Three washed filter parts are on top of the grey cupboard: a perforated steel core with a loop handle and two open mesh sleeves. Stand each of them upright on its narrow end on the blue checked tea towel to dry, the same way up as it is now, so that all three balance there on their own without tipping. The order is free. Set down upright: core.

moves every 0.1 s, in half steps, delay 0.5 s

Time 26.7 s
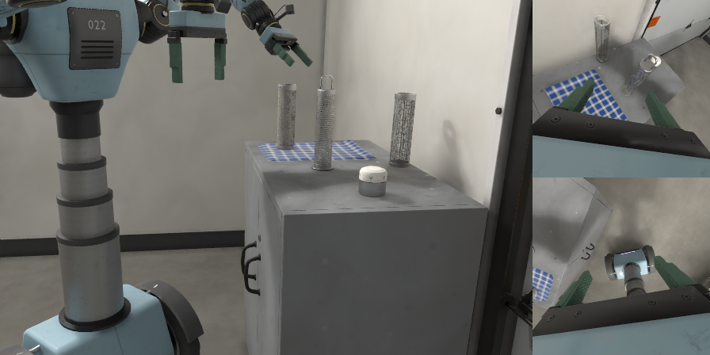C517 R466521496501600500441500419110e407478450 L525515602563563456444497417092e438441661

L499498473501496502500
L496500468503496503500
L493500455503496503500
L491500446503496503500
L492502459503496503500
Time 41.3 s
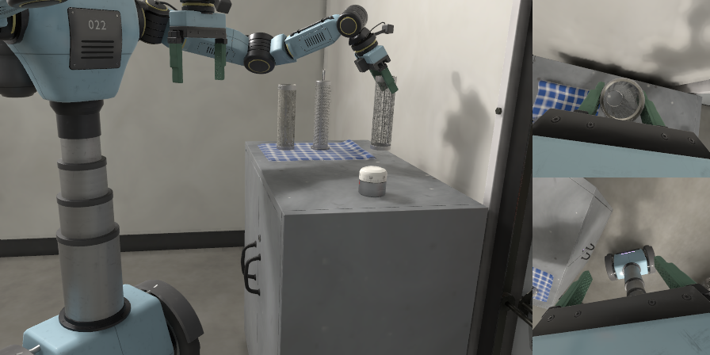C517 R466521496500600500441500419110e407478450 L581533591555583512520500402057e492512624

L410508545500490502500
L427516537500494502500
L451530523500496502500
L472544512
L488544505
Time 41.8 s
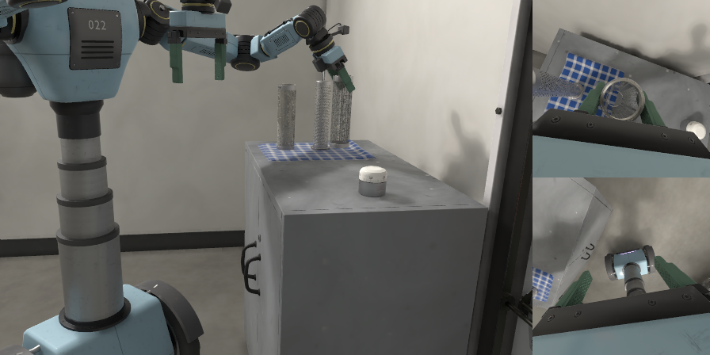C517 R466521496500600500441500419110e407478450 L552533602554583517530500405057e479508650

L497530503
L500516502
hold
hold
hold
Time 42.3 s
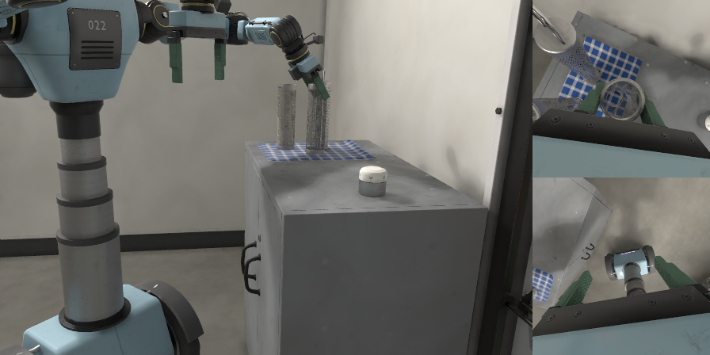C517 R466521496500600500441500419110e407478450 L541542608553583519533500406057e472493660

L500510500500500502534
hold
hold
hold
hold
L494488499
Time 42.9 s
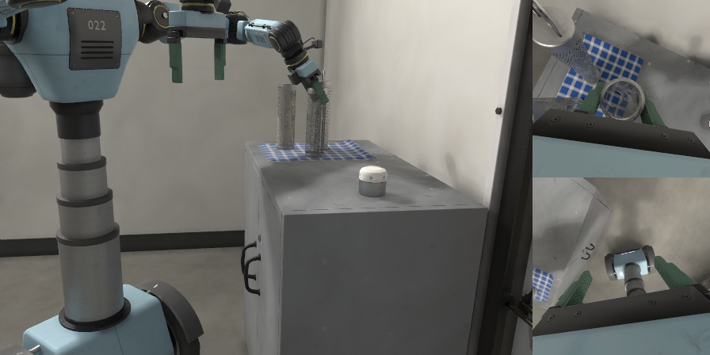C517 R466521496501600500441500419110e407478450 L541543608553583518533500406057e472492660

L485472494
L471452491
L460436486
L460422486
L466416487
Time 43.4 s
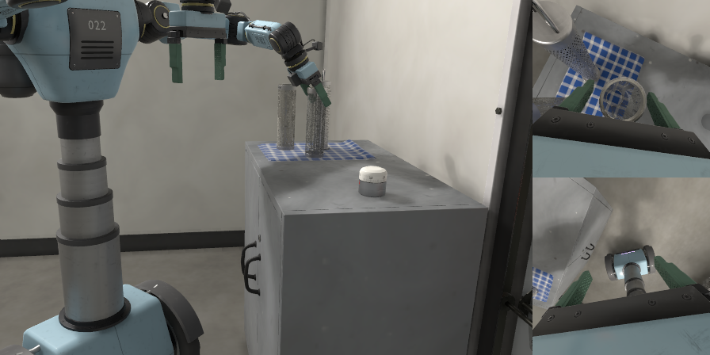C517 R466521496500600500441500419110e407478450 L540544608552583518533500406091e472492660

L473414491
L479416493
L487432495e530554471
L493452496e522530479
L497472497e514508485
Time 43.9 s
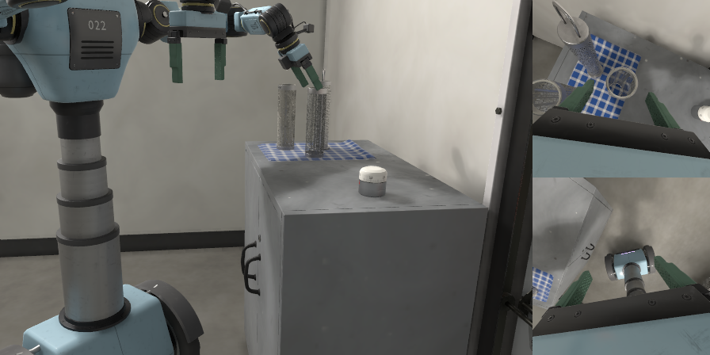C517 R466521496500600500441500419110e407478450 L532530605553583518533500406091e471486662

Le506500493
L500500500
hold
hold
hold
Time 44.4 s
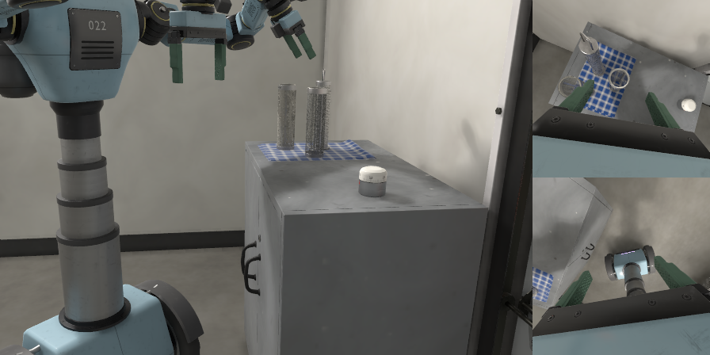C517 R466521496500600500441500419110e407478450 L527509603552583518533500406091e476495656

hold
hold
hold
hold
hold
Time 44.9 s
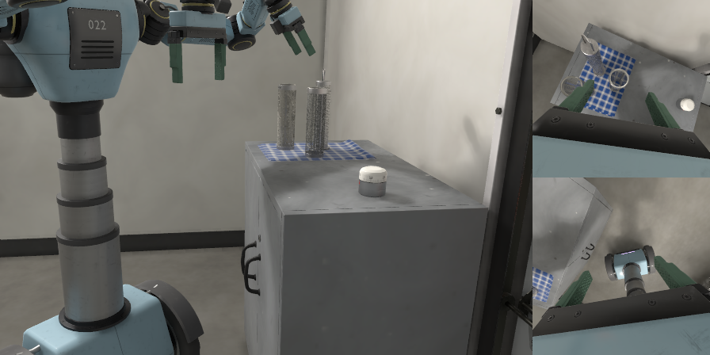C517 R466521496501600500441500419110e407478450 L527509603552583518533500406091e476495656

hold
hold
hold
hold
hold
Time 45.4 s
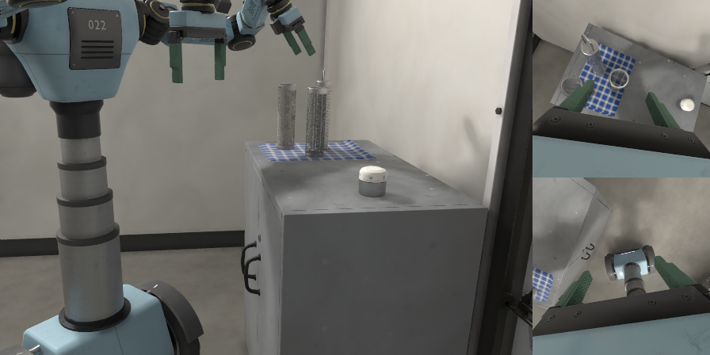C517 R466521496500600500441500419110e407478450 L527509603552583518533500406091e476495656

done
